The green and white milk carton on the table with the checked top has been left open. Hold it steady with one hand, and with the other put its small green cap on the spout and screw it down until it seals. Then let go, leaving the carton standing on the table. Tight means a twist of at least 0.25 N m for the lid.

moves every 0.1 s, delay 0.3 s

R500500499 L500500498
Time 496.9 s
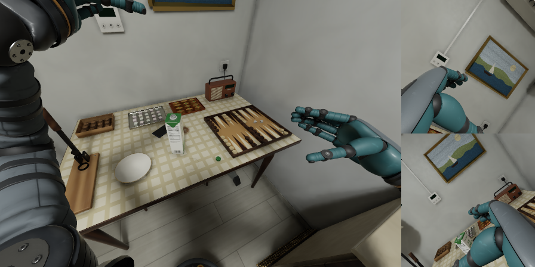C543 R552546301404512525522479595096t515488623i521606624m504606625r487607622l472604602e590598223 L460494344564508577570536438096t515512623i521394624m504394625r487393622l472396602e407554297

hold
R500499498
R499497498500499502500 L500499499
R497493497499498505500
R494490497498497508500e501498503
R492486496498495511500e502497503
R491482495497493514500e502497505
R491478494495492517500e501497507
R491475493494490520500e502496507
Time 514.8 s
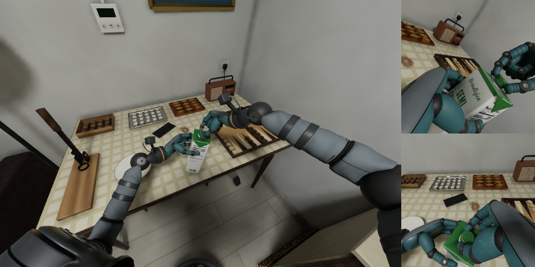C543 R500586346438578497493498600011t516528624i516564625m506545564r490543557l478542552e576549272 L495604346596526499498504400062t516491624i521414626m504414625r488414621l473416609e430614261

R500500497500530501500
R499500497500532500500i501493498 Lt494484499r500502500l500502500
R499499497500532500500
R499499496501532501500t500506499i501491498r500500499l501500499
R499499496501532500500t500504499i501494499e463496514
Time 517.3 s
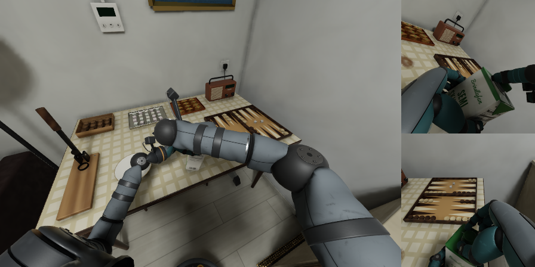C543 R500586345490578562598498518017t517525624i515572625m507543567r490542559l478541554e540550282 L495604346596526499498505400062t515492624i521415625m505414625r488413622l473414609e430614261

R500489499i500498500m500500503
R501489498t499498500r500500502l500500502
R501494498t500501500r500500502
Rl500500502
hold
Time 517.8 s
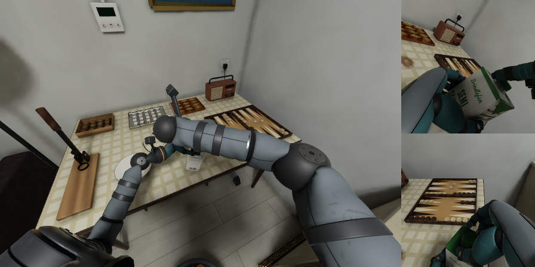C543 R500583345490578562598498518024t515519625i515574626m507543574r490540564l479539558e540548282 L495605346596526499498505400062t516491625i521415625m505414625r488413622l473414609e430614260

hold
Rt500499500i500502501m500500502
Rt500491501i501510502m499501513
Rt500480501i505522501m498516537
Rt500473499i505525498m498542546
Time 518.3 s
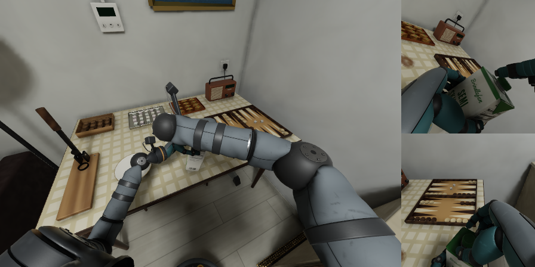C543 R500582345490578562598498518023t515520625i515574626m507543574r490540566l478539560e539548282 L495605346596526499498505400062t516491625i521415625m505414625r488413622l473414609e430614260

Rt500477497i506520497m501558534
Ri505511497m502541513
Rm502524501
hold
hold
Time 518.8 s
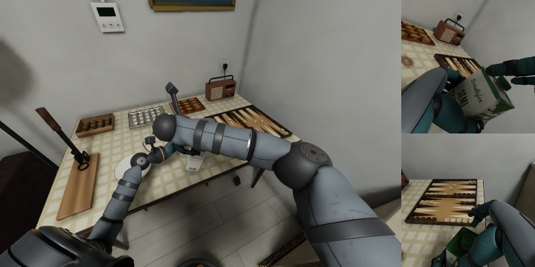C543 R500582345490578562598498518096t515490624i522605624m506597626r490540566l478539560e539548282 L495605346596526499498504400062t516491625i521415625m505414625r488413622l473414609e430614260

R502498500496486498500t500510501i500497500m500491500
R503497501491471496500t500516502i500491500m500487501
R504498501489465495500t500516501m500488500
R502498501490465494500t500513500i501495498m500488500e532492495
R501499501491465493500t500511500i501493499m500488500
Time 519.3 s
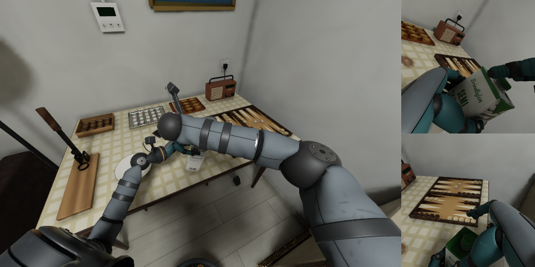C543 R500582345480582553592498539084t515497624i523597627m506597625r490540566l478539560e547547281 L495605346596526499498504400062t516491625i521415625m505414625r488413622l473414609e430614260

R500499501492465492500t500513500i500489500m500488500
R500499501493465490500t500511500i500488500m500488500 Lt496484498i500506500r499502500
R500499501495465489500t500503500i500488500m500495500
R500499501496466489500t500502500i500495500m500495500
R500499500497466488500t500502500i500495500
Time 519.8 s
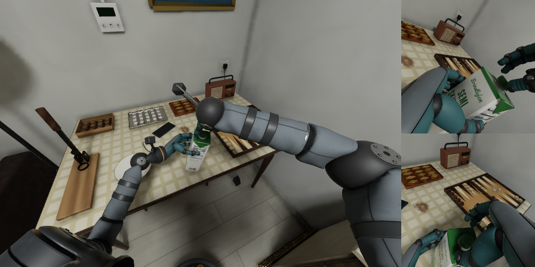C543 R500582345468593518547499588048t515517625i524582626m506578625r490540566l478539560e561545278 L495605346596527499498504400062t516491625i521415625m505414625r488413622l473414609e430614260

R500500500500465488500t500503499i500499499m500497499l501500499
R499501499501465488500t500501500i500498500m500499500l501500500e497500501
R499502499503465488500
R499502498504465489500
R500504498504465492500
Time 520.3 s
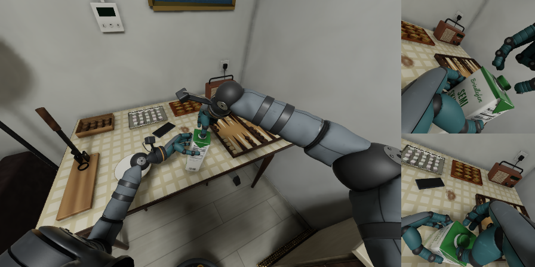C543 R500582345485599498483500599038t515520624i524574625m506573625r490540566l479539559e562545278 L495605346596527499498504400062t516491624i521414625m504414625r487413622l473414609e430614260

R500504498504465494500
R500504498503464497500e490503503
R501504498501465499500e485496503 Lt495485499l500505501
R501503499501470500500e479495505
R501501499501475500500
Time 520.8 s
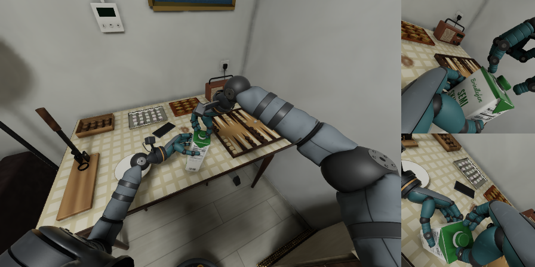C543 R500585345500600499425500567038t515520625i524574626m506573625r490540566l479539560e559548279 L495605346596527499498504400062t516491624i521414625m504414625r487413622l472414609e430614260

R500501498501485500500
hold
hold
hold
R503501495t500503500i500497500m500497500
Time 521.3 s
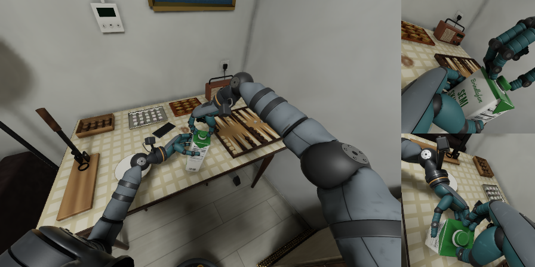C543 R500586346499600500407499536038t515520625i524573625m506573625r490540566l479539560e551547281 L495605346596526499498504400062t516492624i521415625m504414625r487413622l473414609e430614260

R504502493t500505500i500495500m500495500e507498500
R504502494t500505500i500495500m500495500e505497500
Rt500505500i500495500m500495500
Rt500505500i500495500m500495500
R501501499500501500500t500500499i500495500m500495500
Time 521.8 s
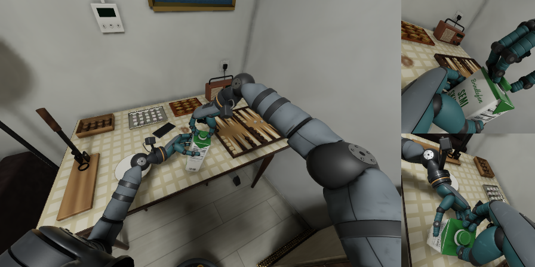C543 R501586344499600500407499536030t515524625i523569625m506569625r490540566l479539560e554547280 L495605346596526499498504400062t516492624i521415625m504414625r487413622l473414609e430614260

R501501498500508500500t500499500i500495500m500494500
R502501498500516499500i500495500m500500499
R502501498500526499500i500495500m500501499
R501501498500535500500t501505499i500499500m500497499e516482493
R501501498500538500500t501511498i499498499m500493499r500500498l500501499
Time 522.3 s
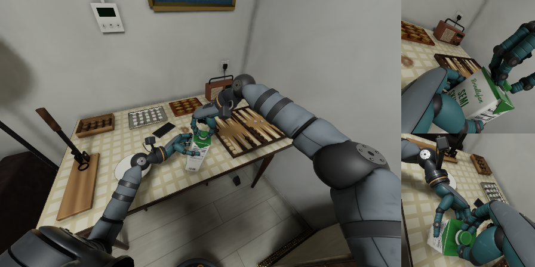C543 R501586344499600500411499546024t514523625i524562625m506564626r490540566l479539560e558546279 L495605346596526499498504400062t515492624i521415625m505414625r487413622l473414609e430614260

R501501498500539500500t502515496i499497498m499491497r500500497l500500497
R501501499500540500500t502515496i499496498m499490496l501500497
R501501498500541500500r500500497l501501497e483486501
R501500498500542500500t501510498i500498500r500500497l501501497e480502506
R501500498500543500500t501511497e475515510 Lt496484498r501502500l498505501
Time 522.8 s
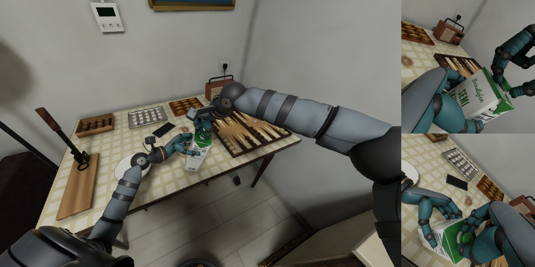C543 R501586344500600500462500593018t515528624i523559624m506564626r490540564l479539557e560533276 L495605346596527499497504400062t515491625i521415625m505414625r487413622l473414609e430614261

R500500499500543500500i499497499m500489495r500500497l500500498e468518510
R500500498500542500500m500489496
R501500497500531500500t501505499i500498499m500495498r500500499
R501500497500514499500t501499500i501500500m499500500r500500502l500500501 Lt498483499i500504500m500503500
Rt501498500i500501500m499500499r500500502
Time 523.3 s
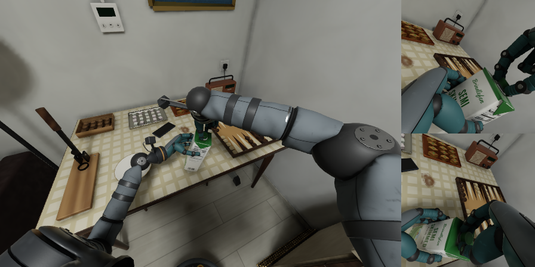C543 R501586344500600500540500592018t514529623i523559625m507565626r490540559l479540554e546537280 L495605345596527498497504400063t514493624i521416625m505415625r488414622l473414609e430614260

Rt500497500m499501499
Rt500497500i499502500m500501499 Lt499483499
Rt500496501i500503500m500502500
Rt500493501i500512500m500507499r500500502l501500502
Rt501495501i500513500m500507499l501499503 Lt499483499
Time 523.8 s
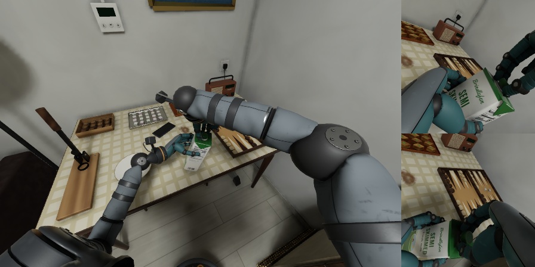C543 R501586344501600500551500586024t514526623i524562625m506568626r490540561l478540555e542537280 L495605346596527499497505400063t514493624i521416625m505414626r488414622l473414609e430614260

Rm500504499r500501503 Li500505500
Ri500502501m500500499r500500502l500500502
R501499499500489501500m500499500r500500502l500500502
R501499499500472501500i500498500m500499500r500500502
R502500499500461500500
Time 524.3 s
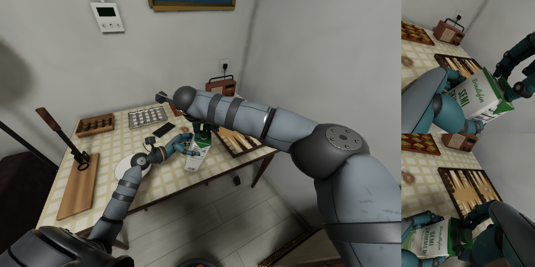C543 R501586344501600500551500586040t515520625i524575625m506574625r490541564l479539558e542537280 L495605346596527499498505400062t515492624i521415625m505414626r488413622l472414609e430614260

R501500498500458500500l500500501
R500500498500458500500e529510495
R499500498500458501500
R499501498500458501500
R501502499500459500500
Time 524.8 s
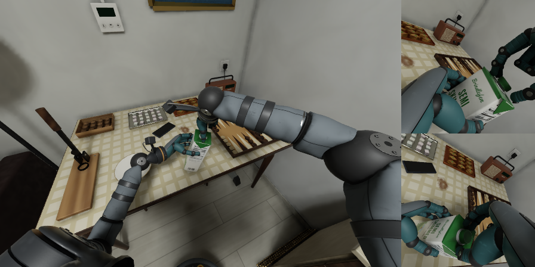C543 R501586344501600500486500599039t515520625i523574625m506574625r490541566l479539560e559540279 L495605346596527499498504400062t516492624i521415625m505414626r488413622l472414609e430614260

R501502498500460500500
R499503497499460500500e485510506
R499503497499461499500e476502506
R500503497499465499500i501500501e468494507 Li499506500r499502500l501504501
R500502497499474500500i501501501
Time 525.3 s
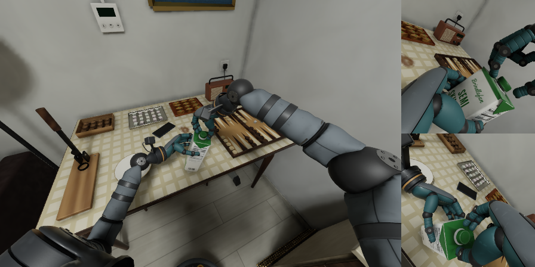C543 R501586345499600501421499561038t515520625i523573625m506574625r490541566l478539560e561548279 L495605346596527499498504400062t515492624i522415625m505414626r488414622l472414609e430614260

R499502497500487500500
hold
Ri501503501
hold
R501503495t500506500i500495500m500495500
